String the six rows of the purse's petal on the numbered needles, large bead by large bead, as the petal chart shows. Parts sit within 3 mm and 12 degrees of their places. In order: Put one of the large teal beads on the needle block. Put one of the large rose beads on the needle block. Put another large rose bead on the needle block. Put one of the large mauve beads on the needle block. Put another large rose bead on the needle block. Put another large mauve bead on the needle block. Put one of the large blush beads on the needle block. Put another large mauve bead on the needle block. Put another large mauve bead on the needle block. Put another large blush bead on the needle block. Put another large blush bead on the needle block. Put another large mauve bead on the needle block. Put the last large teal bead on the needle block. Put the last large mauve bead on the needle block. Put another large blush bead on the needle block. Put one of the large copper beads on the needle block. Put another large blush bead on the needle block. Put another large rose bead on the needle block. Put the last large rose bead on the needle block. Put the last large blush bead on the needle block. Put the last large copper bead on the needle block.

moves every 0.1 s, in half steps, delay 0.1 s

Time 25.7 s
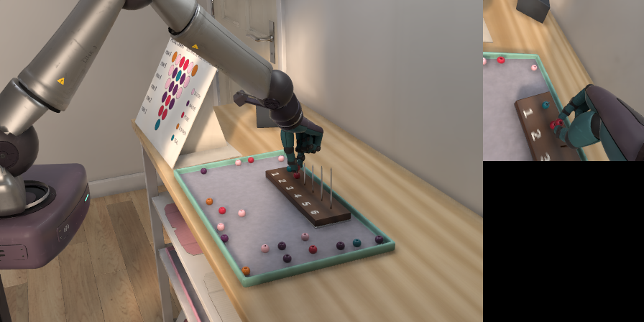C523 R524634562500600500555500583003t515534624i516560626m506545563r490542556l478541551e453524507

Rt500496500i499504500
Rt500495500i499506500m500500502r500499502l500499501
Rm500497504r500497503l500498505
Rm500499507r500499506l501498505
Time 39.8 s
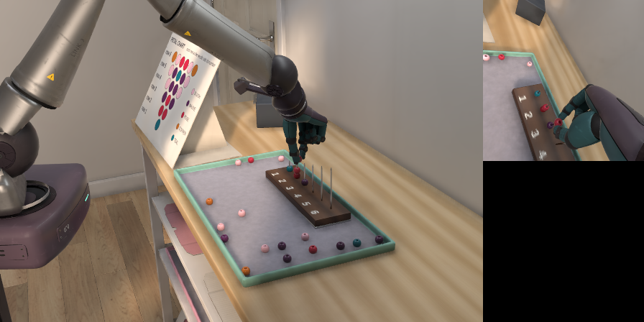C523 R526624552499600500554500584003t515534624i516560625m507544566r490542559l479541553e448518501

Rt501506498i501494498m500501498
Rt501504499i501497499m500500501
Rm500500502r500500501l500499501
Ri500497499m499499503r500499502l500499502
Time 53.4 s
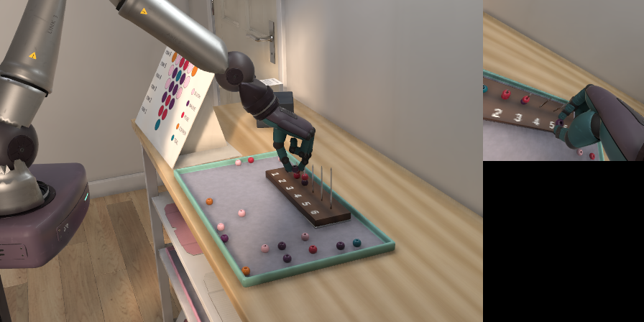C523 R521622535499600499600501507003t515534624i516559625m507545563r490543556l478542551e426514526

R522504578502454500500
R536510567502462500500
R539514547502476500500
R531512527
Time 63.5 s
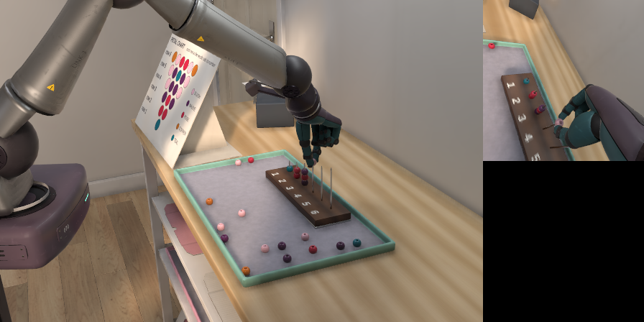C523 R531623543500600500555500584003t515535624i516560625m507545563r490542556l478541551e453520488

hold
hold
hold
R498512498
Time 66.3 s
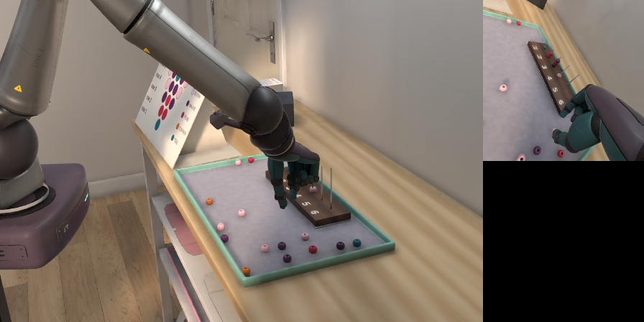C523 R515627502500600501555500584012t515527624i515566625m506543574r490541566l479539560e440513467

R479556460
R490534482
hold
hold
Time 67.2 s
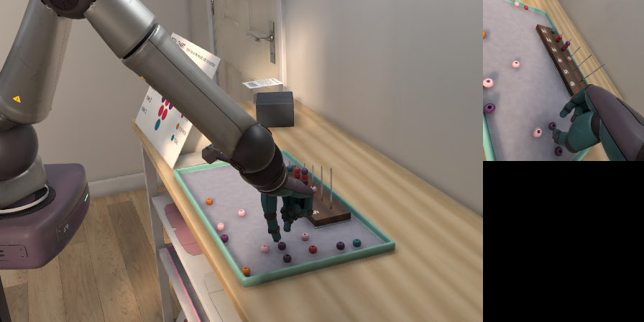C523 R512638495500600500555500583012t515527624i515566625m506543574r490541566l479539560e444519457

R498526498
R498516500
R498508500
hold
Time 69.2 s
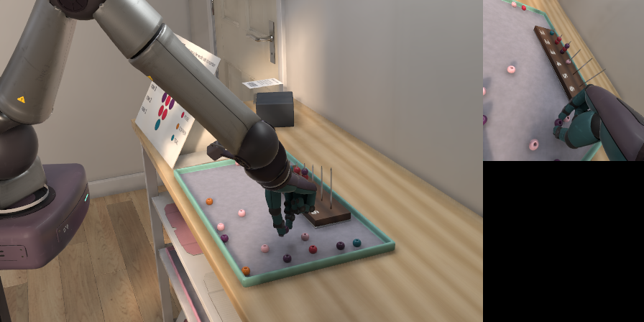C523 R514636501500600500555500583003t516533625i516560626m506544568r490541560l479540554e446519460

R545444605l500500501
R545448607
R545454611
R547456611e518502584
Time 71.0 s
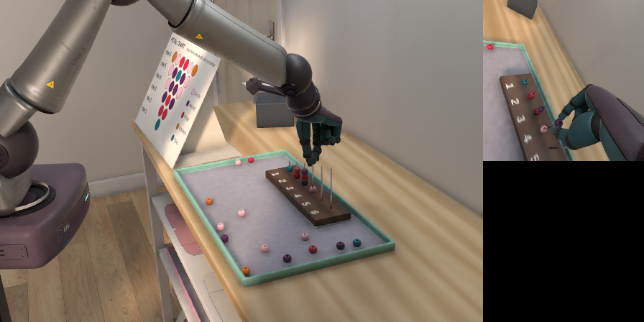C523 R532622543500600500555500583004t515533624i516560626m506544567r490541560l478541555e452519490

R498512498
hold
hold
hold
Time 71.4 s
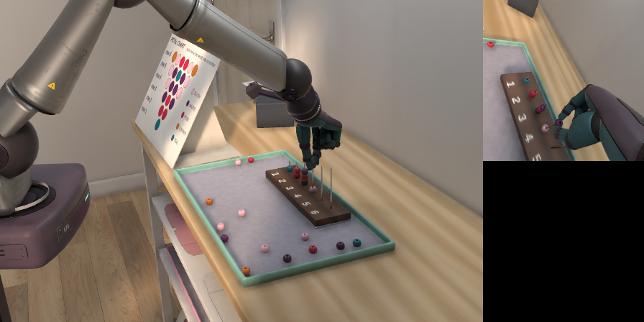C523 R532624543500600500555500583004t515533624i516560626m506544567r490541560l478541555e453520490

hold
R498518498
R498538498
R498554498
R500554498t500504499i500496499m500500501
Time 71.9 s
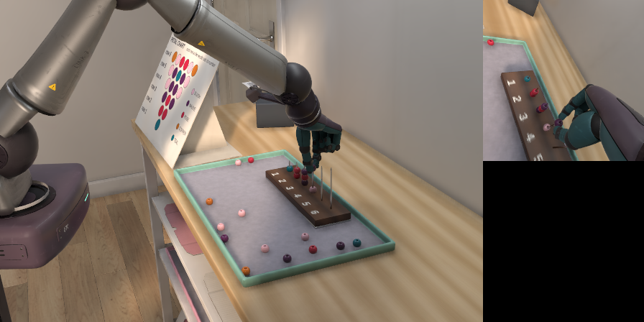C523 R531627543500600500555500583004t515533624i516560626m506544567r490541560l478541555e455522490

R498540498t500501500i500499500m500500501
R498522498t500499500i500501500m500500499
Rt500497500i500503500m500500499
R498496498t500495500i500505500
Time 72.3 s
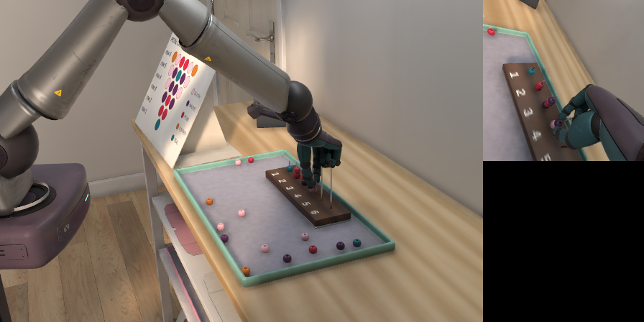C523 R532635543500600500555500583005t515532625i516561626m507544568r490541560l478541555e459526489

R498482498t500495500i499506500m500500502r500500502l500500502
R498466498t500498500i499503499m500501504r500500503l501499503
R498436498r500501503l501498503
R494412492m500500502r500500502l500499503
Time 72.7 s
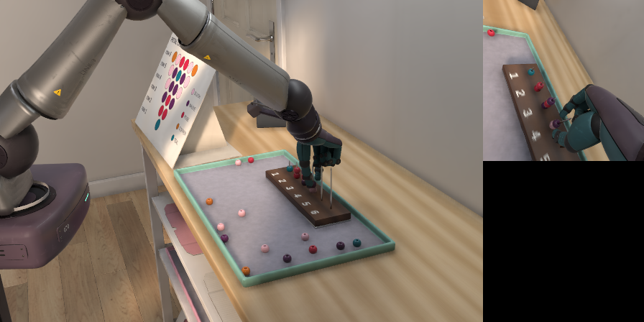C523 R532633543500600500555500583013t515527625i515566626m507544569r490541562l478540556e458525489

R487406466m500500502r500500502l500500502
R476420435
R468452405m500500502r500499501e451464459
R461482387r500499501e459472449
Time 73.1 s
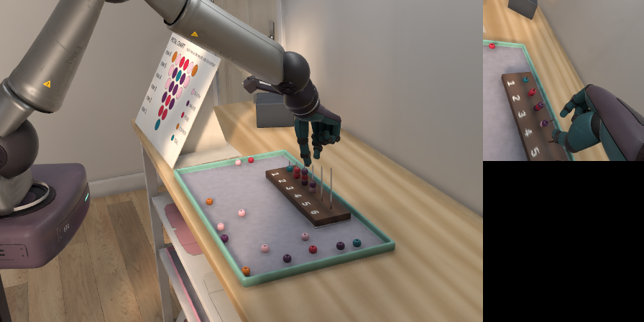C523 R530619538501600500555500583012t515528624i515566625m507544572r490541564l479539559e449517487

R459508379m499500502
R459522379
R459532381500498500500m500500501r500500501
R459538381
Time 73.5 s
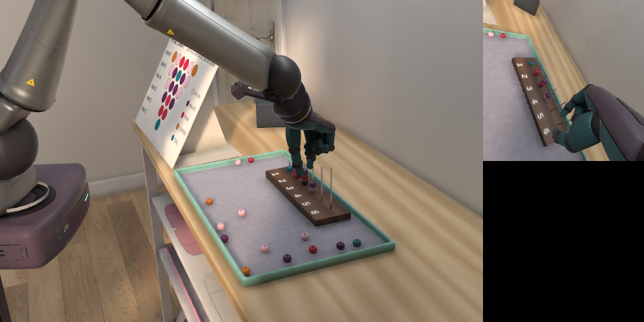C523 R524618518500600500555500583012t515528624i515566625m506544574r490541565l479539559e443513477

R459544383
R459550385
R461556393
R466558403
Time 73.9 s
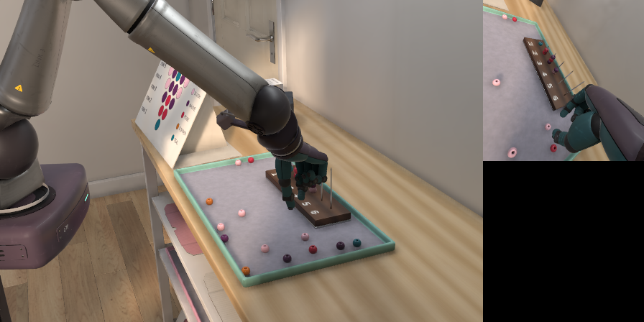C523 R518625498501600500555500584012t515528624i515566625m507544574r490540566l479539560e441514466

R474552429e509522458
R483540454
R491524478
hold
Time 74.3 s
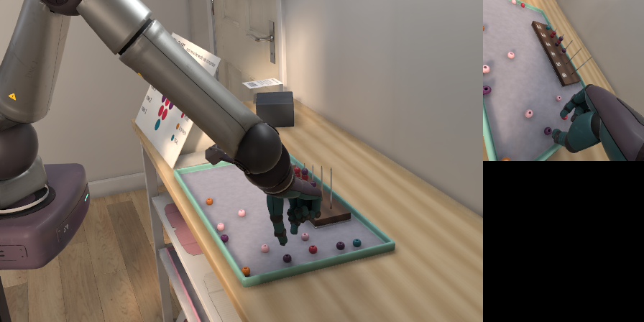C523 R514634485501600500555499584012t515528624i515566625m507544574r490540566l479539560e442518458

hold
hold
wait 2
R496516500
R496532502500500502500
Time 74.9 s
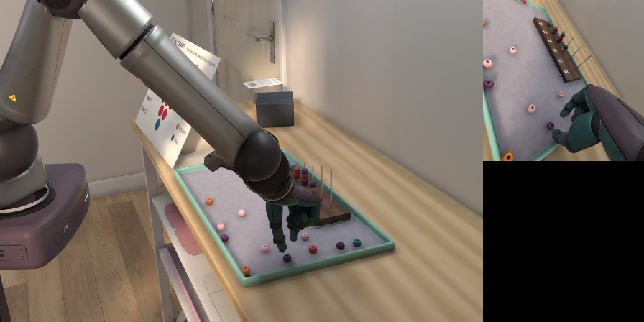C523 R514636483500600500555500584012t515528624i515566625m507544574r490540566l479539560e443518457

R496540502
R498534500
R498524500
R498516500
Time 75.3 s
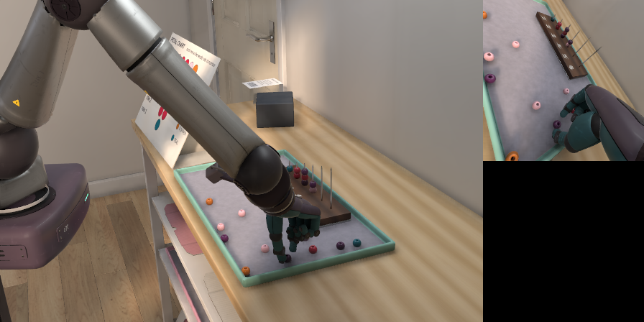C523 R513642484499600500555500584012t515528624i515566625m507544574r490540566l479539560e446522455

hold
R498504500
hold
Rt500505500i501496500
hold
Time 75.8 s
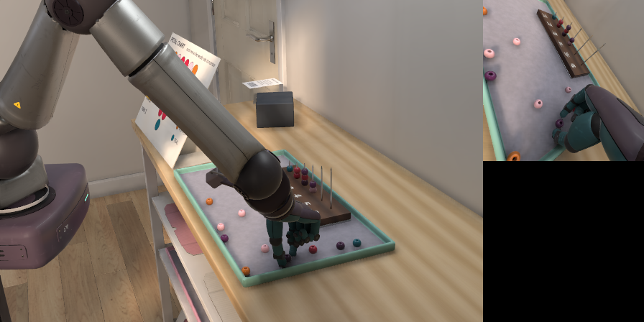C523 R513644484499600500555500584012t515528624i515566625m507544574r490540566l479539560e447523454

Rt500505500i501495500
Rt500505500i500496500
Rt500505500i500496500
Rt500506500i500495500
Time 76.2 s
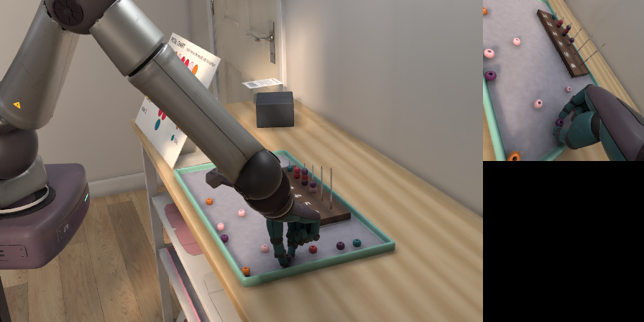C523 R513644484499600500555500584005t515533625i516562626m507544574r490540566l479539560e447523454

Rt500504499i500496499
Rt500508497i501492497m500500497r500500497l500500498
R498500500t501510496i502491496l501500497
R500488502t501512496i502489497m500500497r500500497
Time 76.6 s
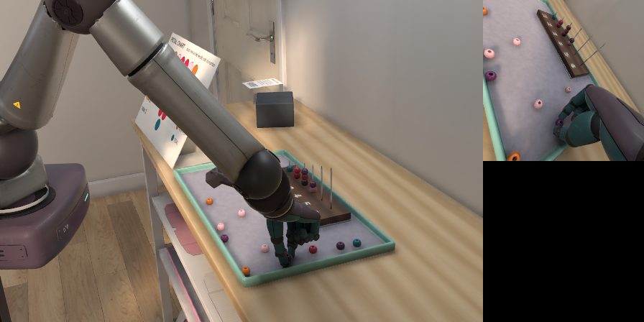C523 R513644484499600500555500584003t515534625i515561626m507544573r490541565l479539559e447523454

R502474508m500500497r500500497l501501497
R509458532m500500497r500500497
R517448560
R526444585m500500497r500500497l500500498
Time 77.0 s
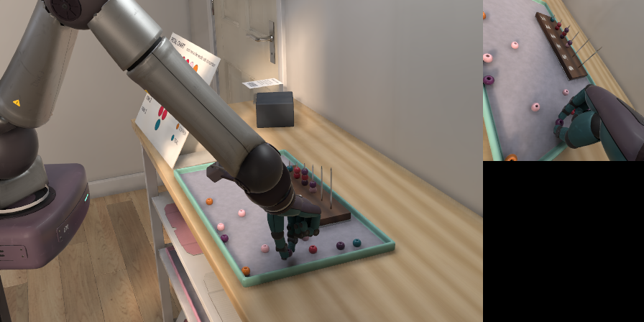C523 R514641485499600500555500584002t515535624i516560626m507544569r490540561l479540555e446521456

R530446601
R533452607
R535456611m500500497r500501498l500501498
R537458613
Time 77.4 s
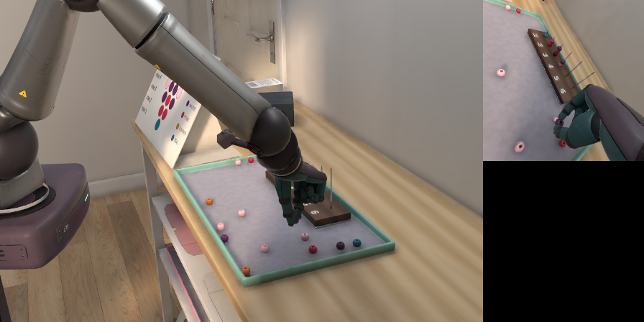C523 R519632501499600500555501584002t515535624i516560626m507544566r490540559l479540553e446517466

R537460615e514496574
R537462615m500501498r499501499l500501499e514500574
R535464613e516504574
R535470611
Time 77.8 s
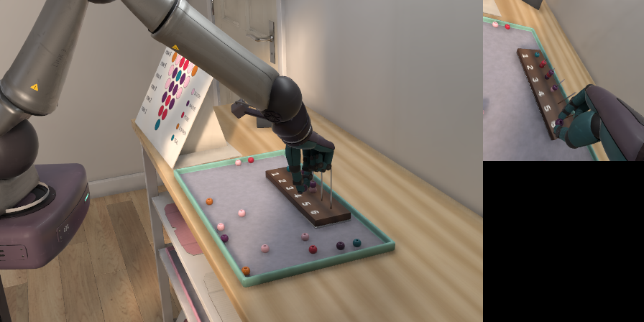C523 R525625521499600500555501584002t515535624i516560626m507545564r490541557l478541551e448516478

R532476603t501511497r500501499
R524486581
R515496554
R507500528
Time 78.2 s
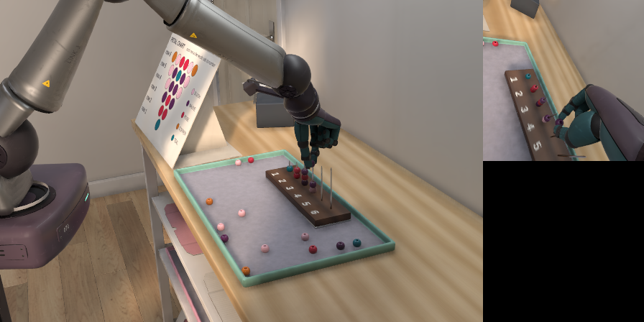C523 R530621539499600500555501584003t515535625i516560626m507545563r490542556l478542551e451518489

hold
hold
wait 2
R498500498
R498504496
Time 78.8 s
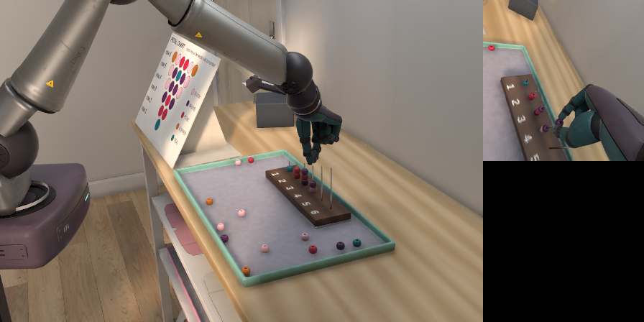C523 R531621543499600500555501584003t515535625i516560626m507545563r490543556l478542551e452519491

R496508496
R496510496
R498512498
R498512500
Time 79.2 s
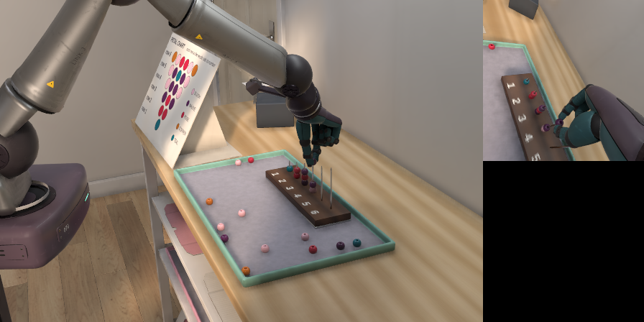C523 R531623543499600500555501584003t515535625i516560626m507545563r490543556l478542551e452520491

R498512500
R498512498
R498512498
R498512498
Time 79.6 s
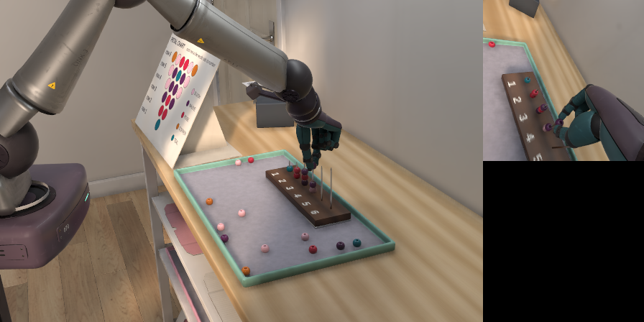C523 R531625543499600500555501584003t515535625i516560626m507545563r490543556l478542551e453521491

R498512498
R498512498
R498510498
R498510498
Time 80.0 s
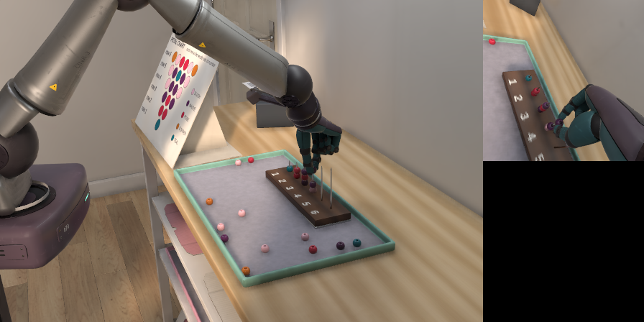C523 R531627543499600500555501584003t515535625i516560626m507545563r490543556l478542551e455522491

R498512498
R498512498
R498512498
R498510498t501508498i501492498
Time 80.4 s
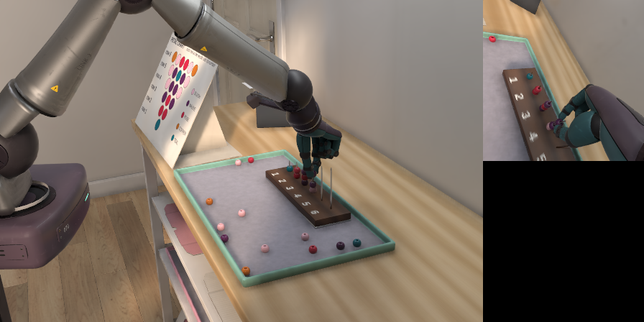C523 R531630543499600500555501584003t515535625i516560626m507545563r490543556l478542551e456523490

R498510498t500503499i500497499
R498508498t500499500i500501500
Rt500497500i500503500
Rt500495500i500505500
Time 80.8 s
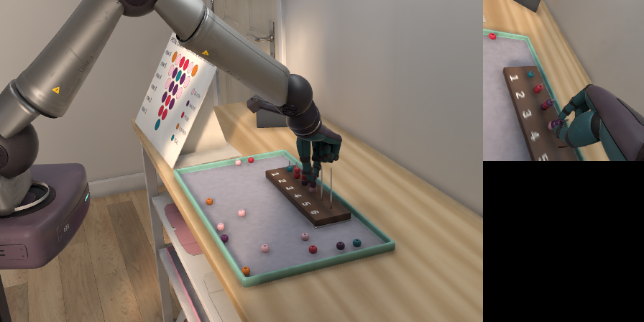C523 R531632543499600500555501584004t515534625i516561626m507545563r490543556l478542551e457524490

Rt500494499i499506499m500498504r500500503l501498502
Rt500496500i499503500m500499504r500499504l501497504
Rt500498500m500499507r500498507l500499504
Ri500499500m500500504r500500504l500499503
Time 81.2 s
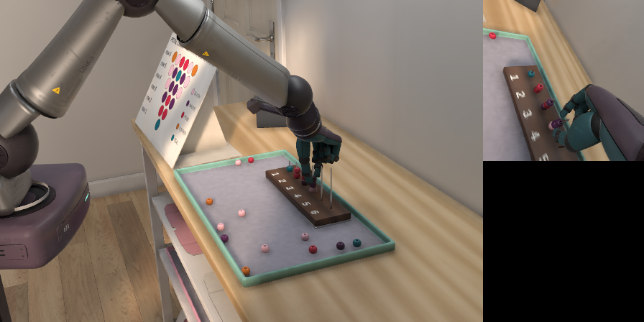C523 R531632543499600500555500584012t515528624i515567625m507544566r490542558l479540553e457524490

R498492498r500500504
R498478498502500498500m499500502r500500502l500500502
R494456498r500500502l500500502
R490432496m500500502r500500502
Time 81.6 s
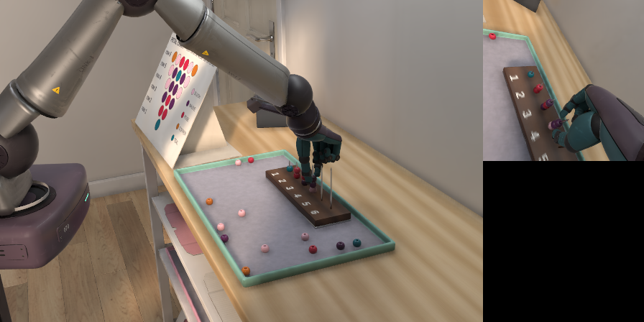C523 R531631543500600500555500584012t515527625i515566626m507544570r490541564l478539556e457523490

R470430489m500500502l501500502
R439448479m500500502r500499501
R409478468m500500502e435452478
R391506463m500500502l500500501
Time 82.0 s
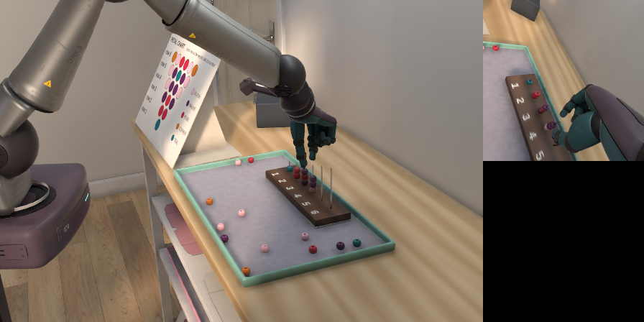C523 R527621541500600501555499584012t515527625i515566626m506543572r490541566l479539559e449517488

R385528461
R385544463
R391554465
R399560466
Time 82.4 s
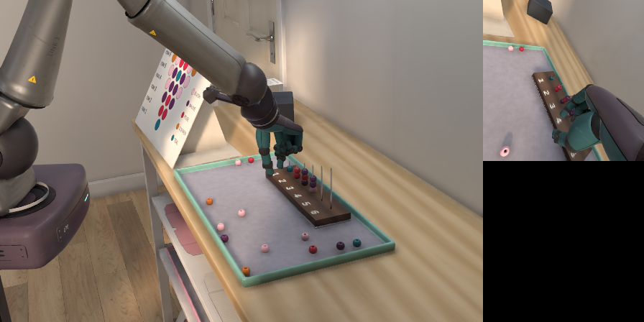C523 R509624535501600501555499584012t515527625i515566626m506543574r490540566l479539560e440511481

R417558472
R443548479
R468532489
hold
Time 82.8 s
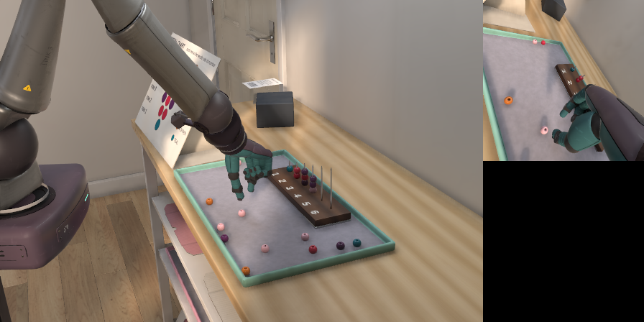C523 R494634530501600501555499584012t515527625i515566626m506543574r490540566l479539560e440513469

R494506498
hold
hold
hold
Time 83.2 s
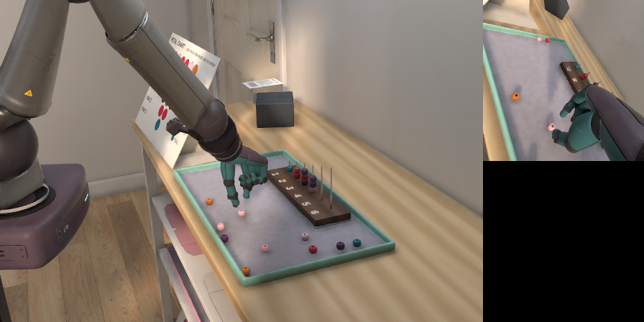C523 R493636529500600501555499584012t515527625i515566626m506543574r490540566l479539560e442514466

R498514500
R498530500498500500500
R498538500
R498534500
